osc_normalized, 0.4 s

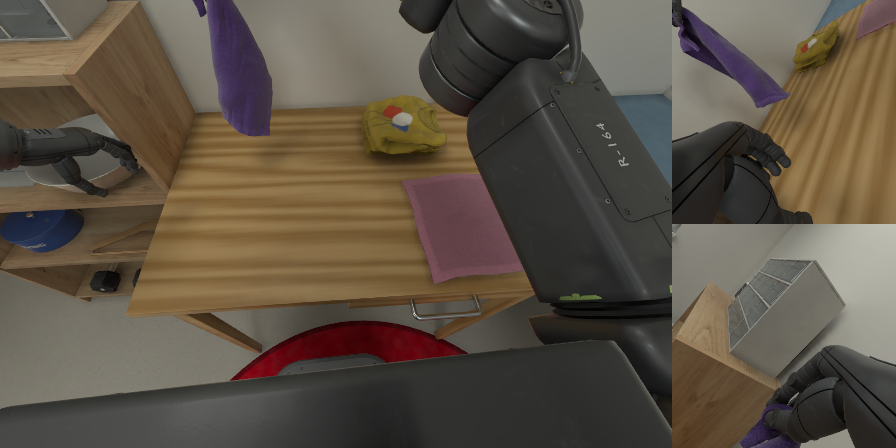R 655 155 1148, 22 43 -88, 41 78 48, 0, tips 14 32 105, 19 43 106, 2 40 105, -11 38 102, -24 39 92. L 451 326 942, 8 -6 -100, -76 65 -10, 44, tips 12 -11 104, 18 -68 106, 3 -68 105, -10 -68 102, -23 -70 92. Base. Head -6 57. Camera 123 -5 1265, 54 -6 -84, -10 -100 0

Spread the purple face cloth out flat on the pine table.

[0.000, 0.000, 0.000, 0.000, 0.000, 0.000, 1.00, 0.000, 0.000, 0.000, 0.000, 0.000, 0.000, 0.000, 0.000, 0.000, 0.000, 0.000, 0.000, 0.000, 0.000, 0.000, 0.000, 0.000, 0.000, 0.000, 0.000, 0.000, -0.10, 0.000, 0.000, 0.000, 0.000, 0.000, 0.000, 0.000, 0.000, 0.000, 0.000, 0.000, 0.000, 0.000, 0.000, 0.000, 0.000, 0.000, 0.000, 0.000, 0.000]
